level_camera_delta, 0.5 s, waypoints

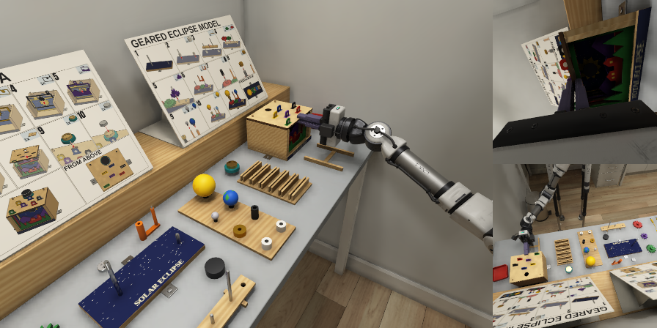R 150 401 847, -82 0 58, -1 100 0, 5. Base. Camera 1260, -2 55 83, 100 4 0

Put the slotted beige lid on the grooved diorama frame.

R500501500500500500540
